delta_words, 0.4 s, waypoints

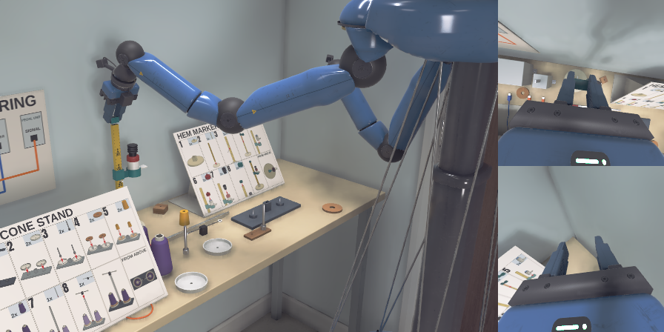R 265 484 2028, -16 57 81, 98 0 20, 52. L -396 443 1559, -36 87 35, 70 0 71, 26. Base. Camera 822, 0 36 93, 100 -1 0

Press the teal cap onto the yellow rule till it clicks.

R right 0 L right 2 down 6 close 26 B500500500
